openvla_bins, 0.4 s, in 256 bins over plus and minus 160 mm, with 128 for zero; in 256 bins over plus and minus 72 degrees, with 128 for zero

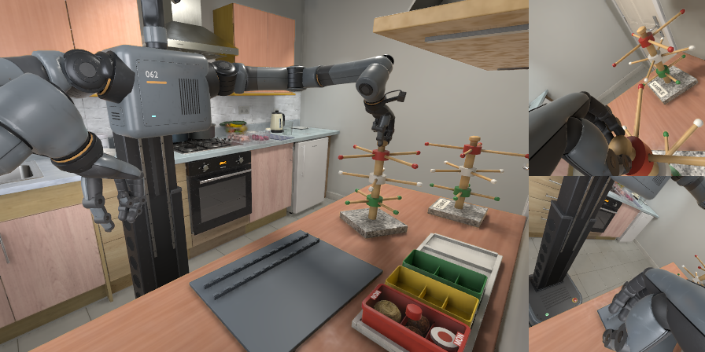R -264 76 481, -1 96 30, 29 -28 91, 22, tips 17 28 123, 25 67 125, 6 66 125, -13 40 66. L 403 -120 910, 3 94 34, -67 27 -69, 24, tips 17 -26 123, 25 -66 124, 6 -66 125, -13 -41 59. Base. Camera 474, 0 -95 -30

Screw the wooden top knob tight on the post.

128 128 128 128 128 128 58 128 128 128 128 128 128 128 128 128 128 128 128 128 136 130 128 129 128 23 129 124 125 127 130 126 128 131 126 128 127 127 128 128 128
